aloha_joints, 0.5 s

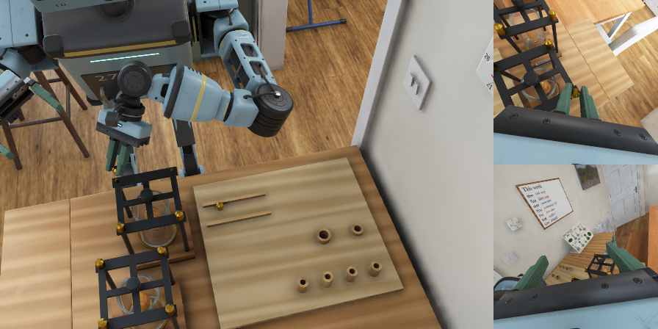R joints 91 36 -18 127 -120 71 37, 516 -143 449, 75 66 -7, 63 -75 -20, 110. L joints 112 17 -67 120 -119 93 59, 461 -41 229, 50 -38 -78, -60 -80 0, 17. Torso joints 396. Base. Camera 1162 147 1134, -59 9 -81, 17 99 -1
[1.948, 0.292, -1.164, 2.093, -2.080, 1.621, 1.022, 0.15, 1.597, 0.631, -0.312, 2.221, -2.098, 1.240, 0.642, 1.00, 0.396, 0.000, 0.000, 0.000]

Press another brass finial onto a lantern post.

[1.919, 0.287, -1.207, 2.079, -2.133, 1.585, 1.019, 0.00, 1.597, 0.631, -0.312, 2.221, -2.097, 1.240, 0.642, 1.00, 0.396, 0.000, 0.000, 0.000]
